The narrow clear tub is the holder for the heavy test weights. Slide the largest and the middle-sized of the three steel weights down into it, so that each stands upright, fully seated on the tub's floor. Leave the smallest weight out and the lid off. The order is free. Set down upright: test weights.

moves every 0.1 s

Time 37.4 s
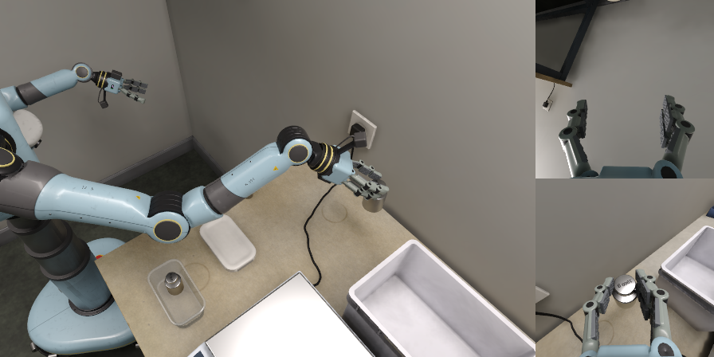C551 R562673395587550497497500400036e444679373 L379740555587548507477528593104e263715505

R497496500e494487497 L499478500e501479498
Re494486497 L499478500e501479498
Re494486497 L499477500e501478498
Re494485498 L499476500e500478499
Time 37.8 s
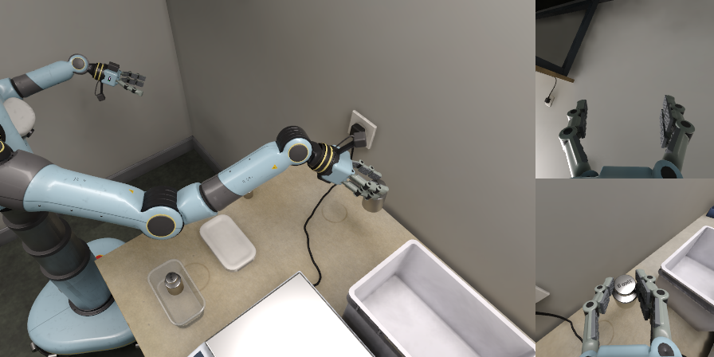C551 R562673395587550497497500400036e442673372 L379731555587548507477528593104e264706505

Re495485498 L499477500e500478499
Re495485498 L499478500e500478499
Re495485498 L498478500e500478499
Re495485498 L498478499e500478499
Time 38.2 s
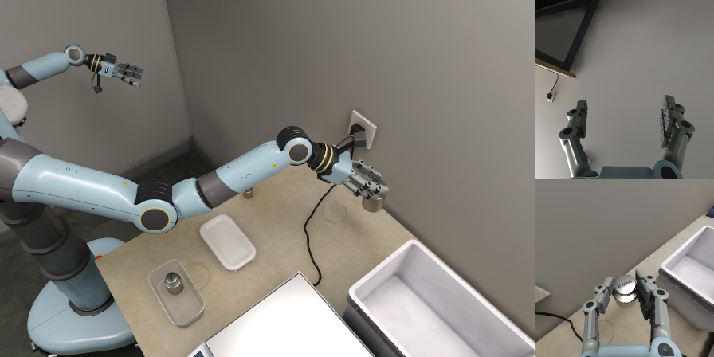C551 R562673395586550497496500400036e440667372 L379723555587548507477528593104e264697505

Re495484499 L499477499e500478499
Re495484499 L499477500e501478499
Re496483499 L499477500e501478500
Re496483500 L499478500e500478499
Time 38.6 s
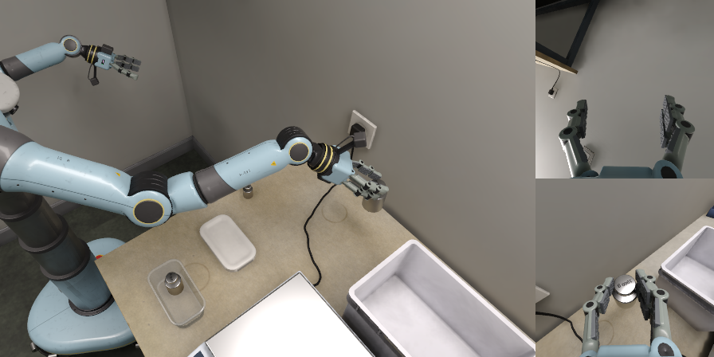C551 R562673395587550497496500400036e438660372 L379715555587548507477528593104e264689504

R497496500e496483500 L499478500e501478499
Re496483500 L499479500e501478498
Re496482500 L499480500e501479498
R498495500e497482501 L499482500e501480498
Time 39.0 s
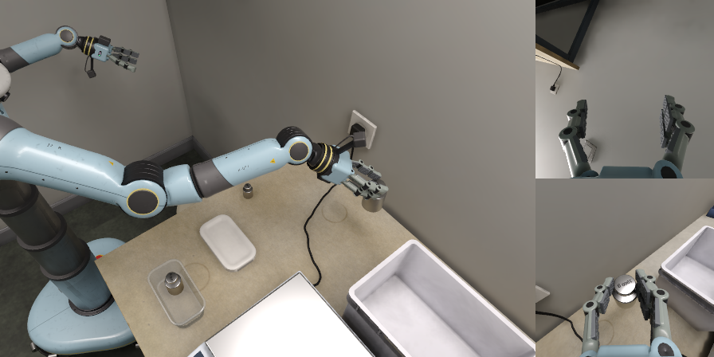C551 R562673395587550497496500400036e437653373 L379706555587548507477528593104e265680504

Re497484501 L498483500e501482498
Re498486501 L498484500e500484499
Re498488500 L498485500e500486500
Re498489500 L499486500e500487500
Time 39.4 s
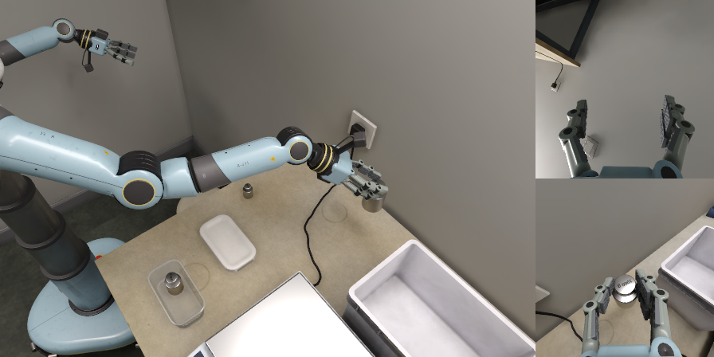C551 R562673395586550497496500400036e436646374 L379700555587548507477528593104e265673503

Re498490500 L499487500e500488500
Re499491500 L499489500e500489500
R498495500e499492500 L498490500e500491500
Re499493500 L498491500e500492500
